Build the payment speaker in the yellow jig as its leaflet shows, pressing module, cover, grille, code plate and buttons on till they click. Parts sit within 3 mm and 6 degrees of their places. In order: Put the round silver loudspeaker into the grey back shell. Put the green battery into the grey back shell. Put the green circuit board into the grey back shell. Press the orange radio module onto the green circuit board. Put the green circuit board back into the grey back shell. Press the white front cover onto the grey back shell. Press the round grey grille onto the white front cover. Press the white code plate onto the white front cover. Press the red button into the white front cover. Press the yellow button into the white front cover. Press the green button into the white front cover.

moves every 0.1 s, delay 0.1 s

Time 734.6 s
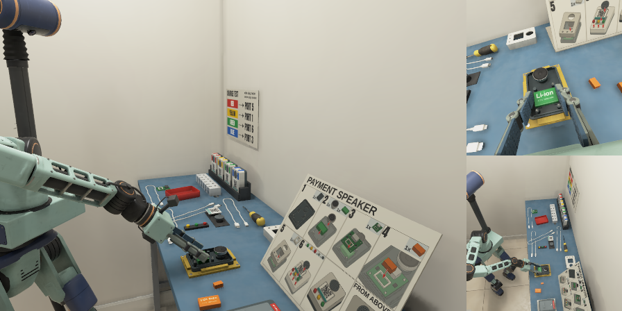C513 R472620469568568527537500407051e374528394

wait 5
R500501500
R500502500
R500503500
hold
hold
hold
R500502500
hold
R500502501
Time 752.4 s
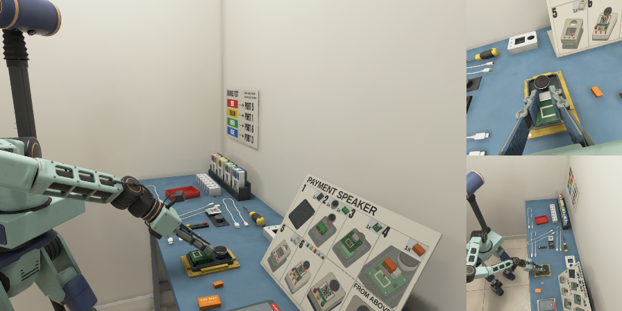C513 R476618470568568527538500407025e374533393

hold
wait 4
R499499500
R498498500
hold
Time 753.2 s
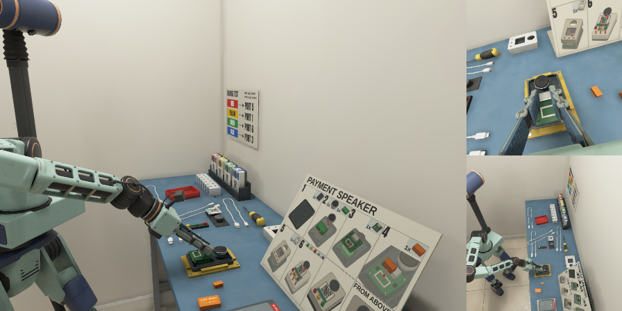C513 R476617470568568527538500407025e374533393

R500500500
R500502500
R500503500
R500503500
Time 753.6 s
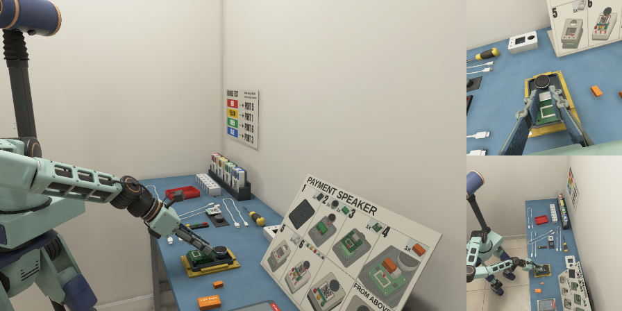C513 R475617470568568527538500407025e374533393

R500500500
hold
hold
hold
hold
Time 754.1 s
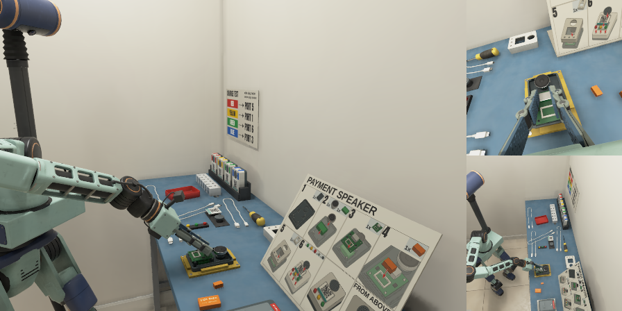C513 R475618470568568527538500407025e374533393

hold
hold
R500499499
R501498499
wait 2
R500501500
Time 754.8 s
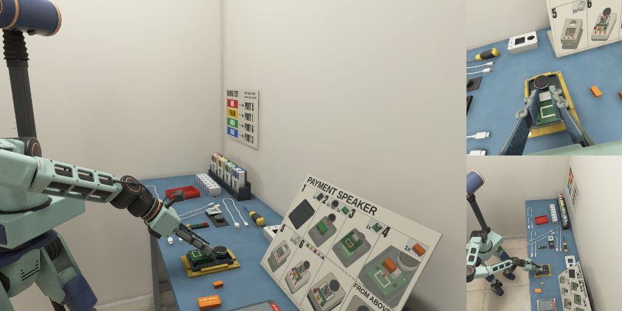C513 R476617470568568527537500407025e374532393

R500502500
R500503500
R500503500
R500500500
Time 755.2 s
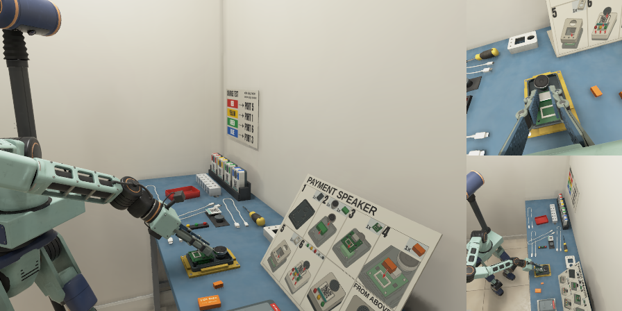C513 R476618470568568527538500407025e374533393

hold
hold
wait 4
R501499501
R501498502
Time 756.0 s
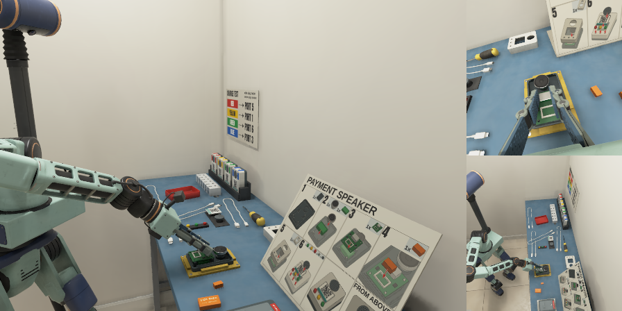C513 R476618470568568527537500407025e374533393

R501499501
hold
R500502499
R500503500
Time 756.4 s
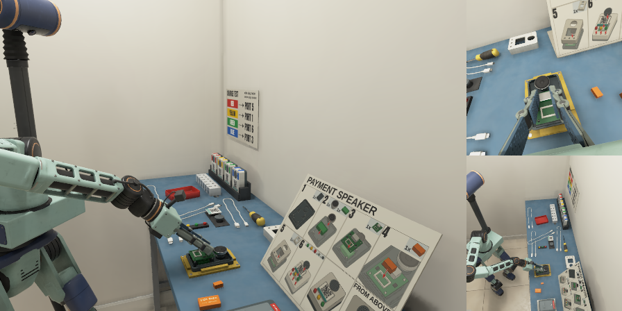C513 R476617471568568527538500407025e375532393

R500502500
R500502500
R500502500
R500503500
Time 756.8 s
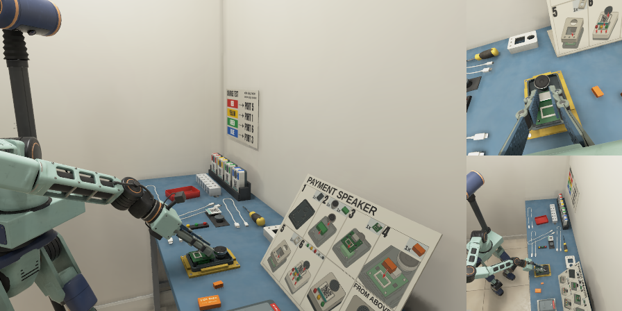C513 R476618471568568527537500407025e375533393

R500503499
R500502499
R500502500
R499503500
R500500500
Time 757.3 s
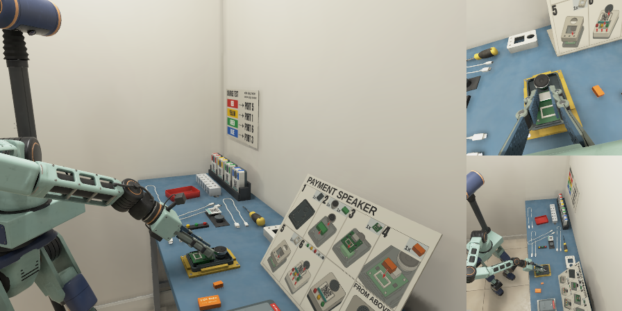C513 R476619471568568527537500407025e375534393

hold
hold
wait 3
R499500500500500500514
R499500500500500500509
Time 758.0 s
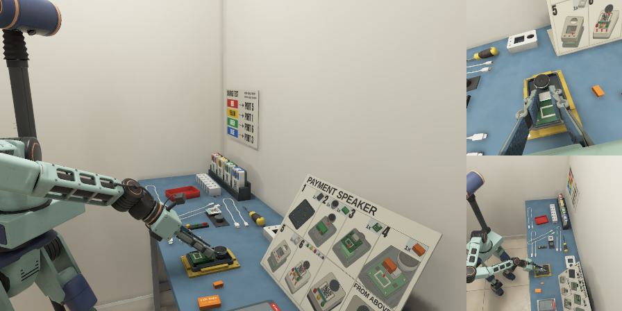C513 R476619471568568527537500407025e375534393

hold
hold
hold
hold
R500494500
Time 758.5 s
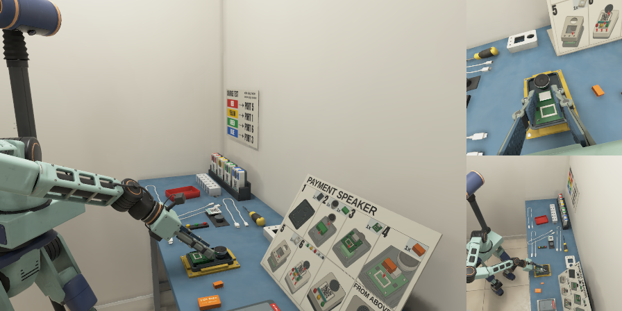C513 R476619471568568527537500407034e375534392

R500489500
R501487498500505500500
R502487496500510501500
R503488493500514501500
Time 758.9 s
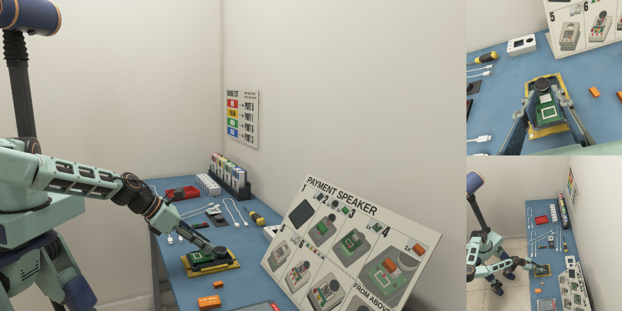C513 R476615470569568524533500405034e374531393

R505490490500517501506
R506492487500518500500e511509503
R506495487500518500500e513510503
R505497487500518501500e516507506
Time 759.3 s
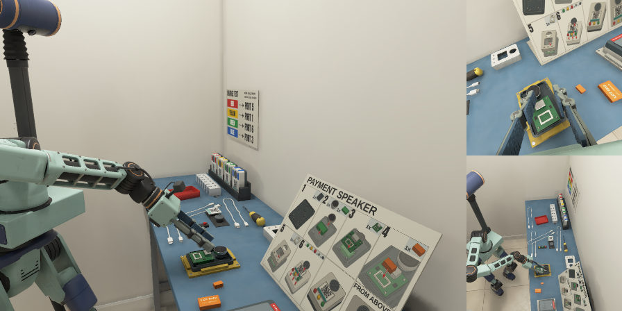C513 R478611465572569506508500400040e378532394

R506498487500518501500e518504508
R506499487500518500500e519504509
R505499487500518500500e520504510
R505500488500517501500e520503511
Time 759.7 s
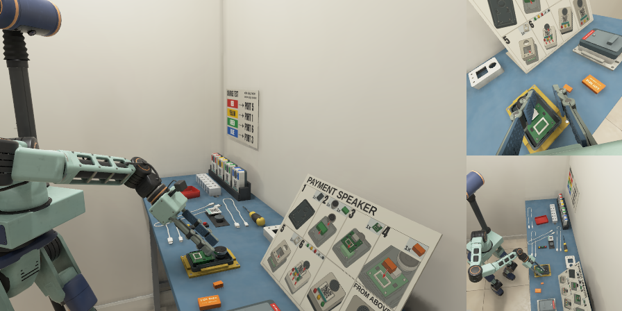C513 R481610459571570487481501402040e385535397

R505501488500517501500e521503513
R505501487499518501500e522505514
R505501487500518501500
R505502488500518501500
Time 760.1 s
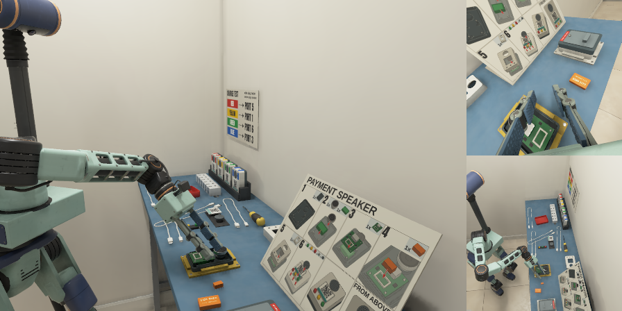C513 R483610454564570469456500410040e394537402

R504503488500518501500
R505504488500518501500e519507515
R505505488500517501500e516511512
R504508489500517500500e516511513
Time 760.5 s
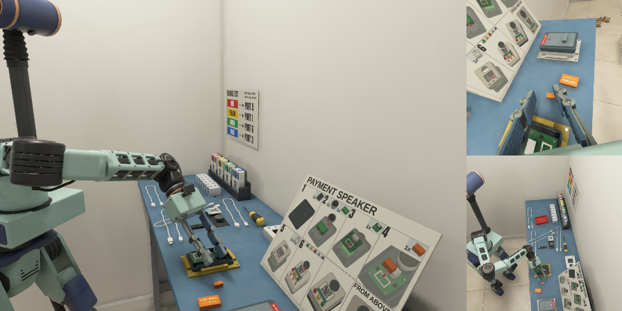C513 R485611448552571453434500425040e402539408

R504510490500518500500e517511515
R502512492500517501500
R501513495500515501500e515505516
R501512497500512500500e512500514
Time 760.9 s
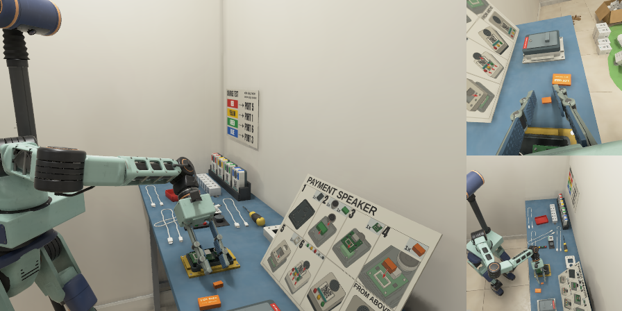C513 R486616444538572442417500445040e410544414

R501510498500509500500e510497513
R500507499500505500500e505501506
R500506500e502503502
hold
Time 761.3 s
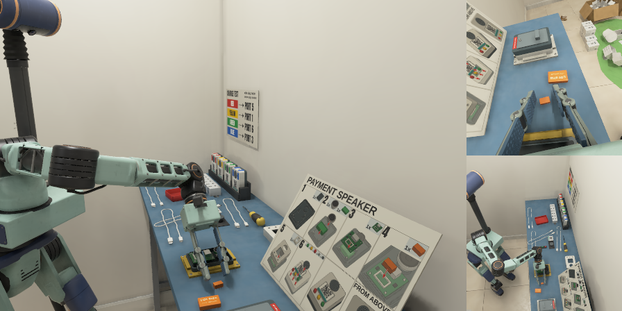C513 R487620443531572438411500455040e414544419

R500501500
hold
hold
R502504501
R504508502500499500500
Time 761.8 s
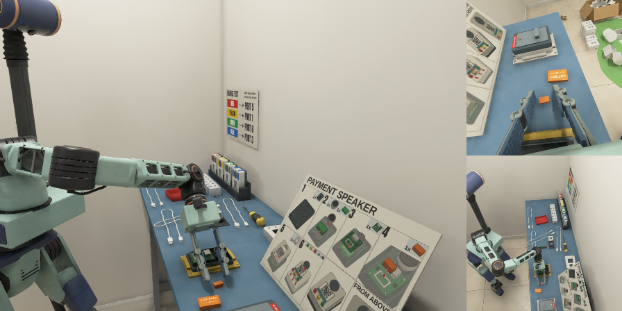C513 R487620443531572438411500455040e414544419

R504510502
R502510500
R501507500
R500504500
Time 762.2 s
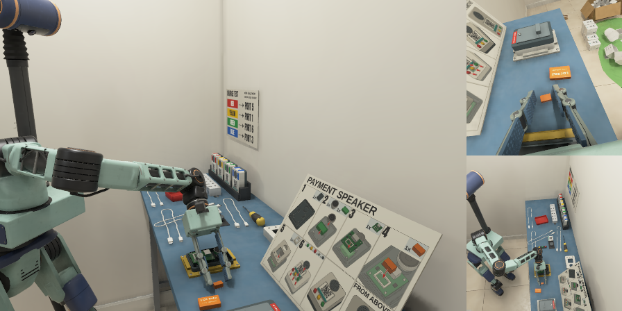C513 R488624443532572438411500454040e415546420

hold
hold
R500500500500500500460
hold
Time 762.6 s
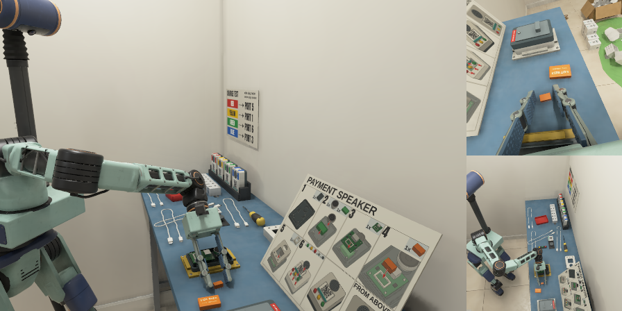C513 R488625443532572438411500454040e415546420

hold
hold
hold
hold
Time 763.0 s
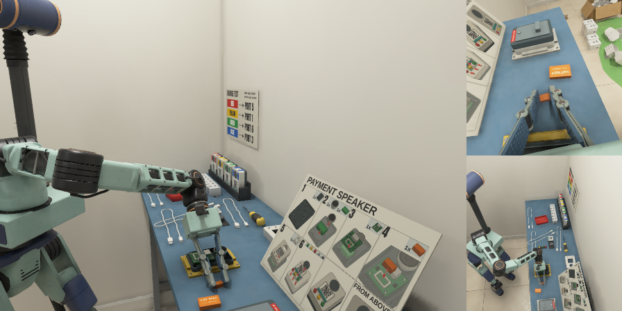C513 R488625443532572438411500454023e415546420

hold
hold
R500495501
R500490501500499500500e497497496
R500486500500495500500
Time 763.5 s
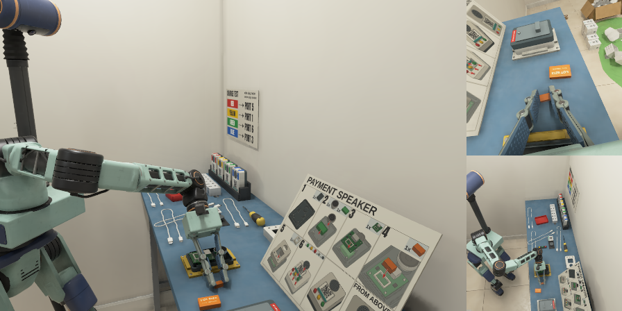C513 R488625443532572438411500454023e415546420

R500484500500490500500
R499483501500486500500
R498483503500484500500e481483481
R497483505500482500500e479487480
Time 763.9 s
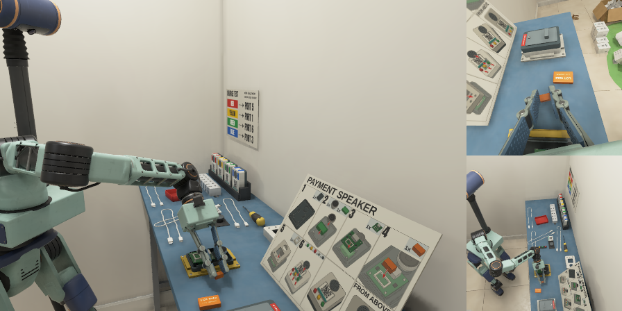C513 R488618444540572443418500442023e411540416

R496485507500482500500
R494488508500483500500
R493490509500483500500
R492491510501482500500e477492484
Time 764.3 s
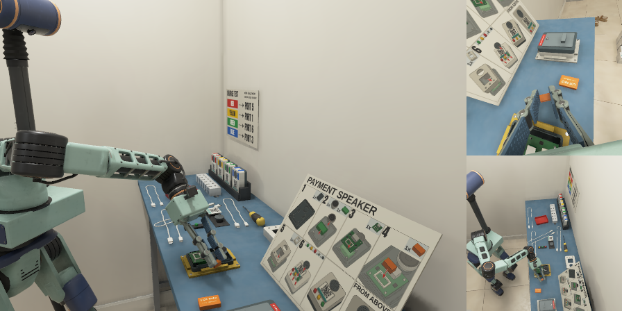C513 R486611447554572456437500423023e402534408

R491493510501482500500
R491496510500483500500
R491497511500483500500
R491498512500483500500e478497487
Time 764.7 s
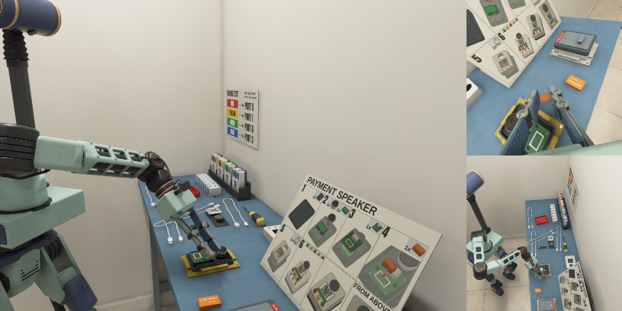C513 R482608452563572472459500409023e392530402

R490499511500482499500
R490500511500482500500
R490500512500482500500
R490501512500483500500e478497490
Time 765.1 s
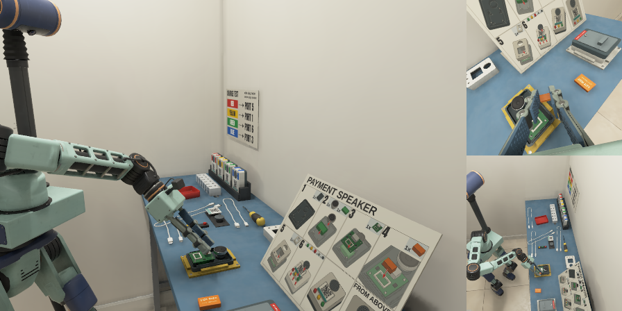C513 R478608457569572489485500401023e382528397

R490502512501483500500e479498491
R489503512501482500500e480495494
R489505512500482500500e483493496
R490507511500483500500e488493499
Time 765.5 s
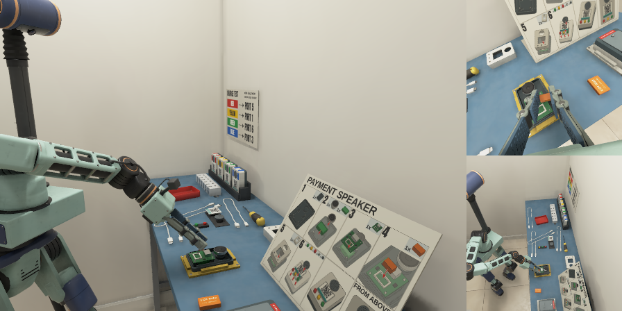C513 R473609463569572508512500401023e373526394

R492509510500485500500e492494499
R494510507500488500500e496496500
R497510504500491501500e499497500
R499509501500495501500e501501500
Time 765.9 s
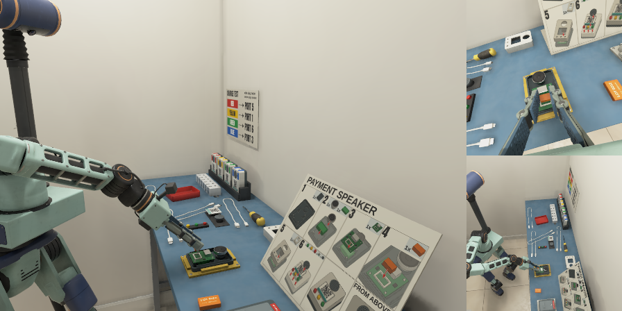C513 R469613467566572523534500406023e369524393

R500507500e501504499
R500503500e501505499
R500501500e500501499
Re500499500
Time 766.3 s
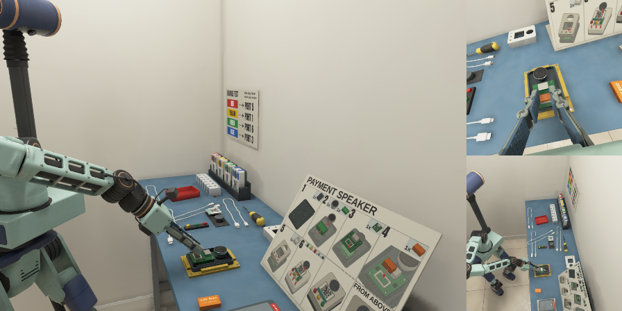C513 R469615467564572526538500407023e369525393

hold
hold
hold
R500502501
R501504501
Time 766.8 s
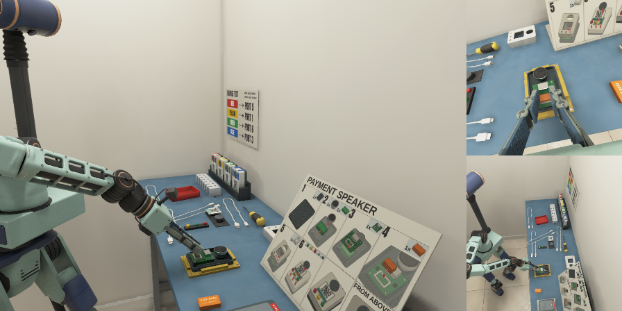C513 R469615467564572526538500407023e369525393

R501505501
R501505501
R501505501
R501505501
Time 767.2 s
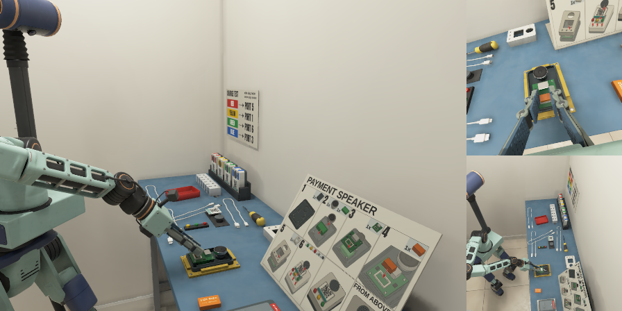C513 R469617468564572526538500407023e370527393

R500505500
R500504500500501500500
R500506500
R500508500
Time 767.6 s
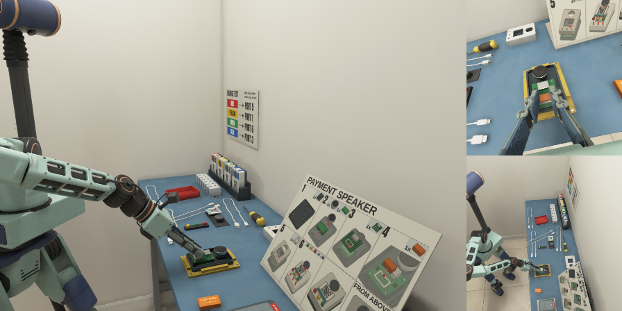C513 R470619468565572526537500407023e371530392

R500500500500500500500
hold
hold
hold
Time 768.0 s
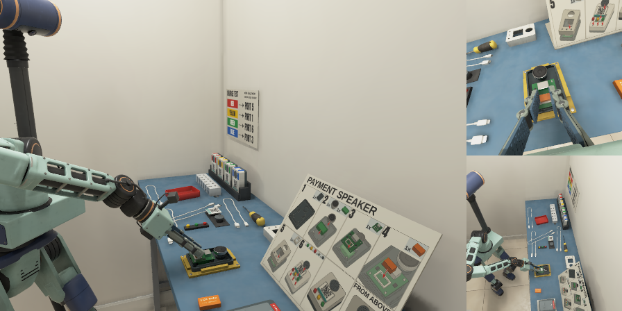C513 R470619468565572526537500407023e371529392

R500501500
hold
R500501500500500500514
R500501500500500501507
hold
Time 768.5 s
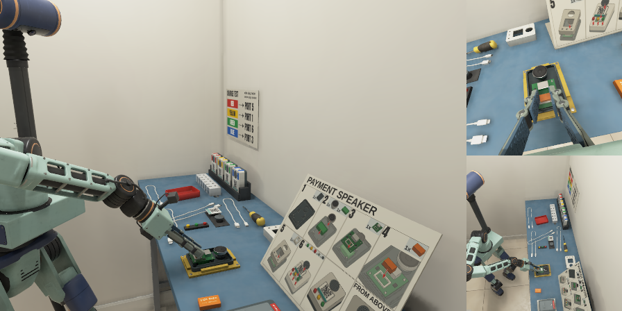C513 R470619468565572526537500407026e371530392

hold
R500500500
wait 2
R500494500
R501487501
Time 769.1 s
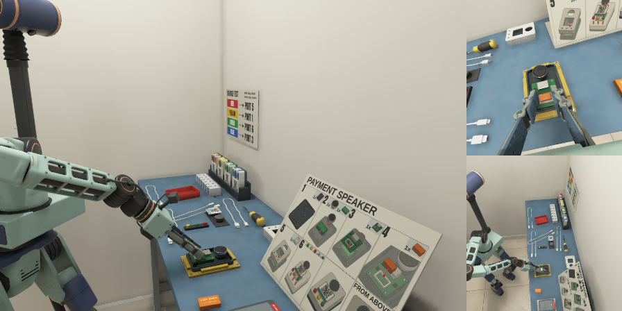C513 R470619468564572526537500407030e371529393

R507480505
R516477510500500499500
R528481517500501499500e525491514
R537487523501501499518
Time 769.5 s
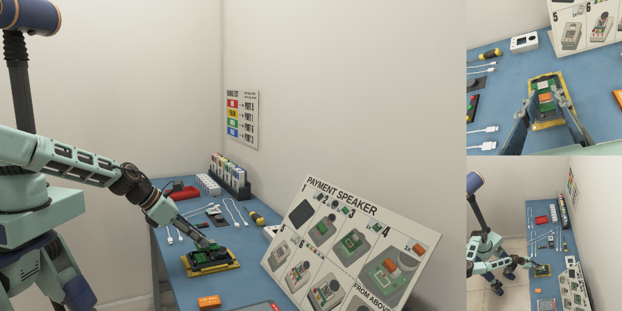C513 R475610471565572526537500407030e373521396

R543493526501501499500
R544497526500501499533
R544499526500502499500e540511523
R543500526501502499528e538515524
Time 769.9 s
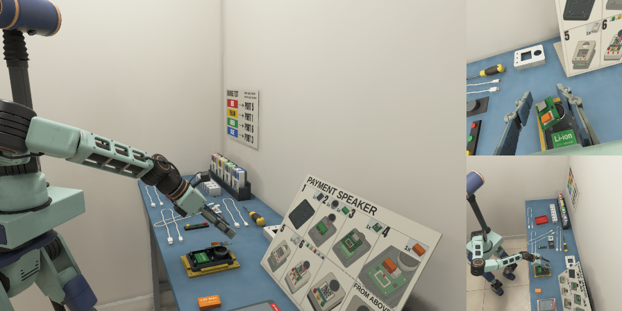C513 R491607480566571525536500407056e390521404

R543501526e535512526
R543501525500501499530e533511528
R542501525500502498500
R542501525500502498527
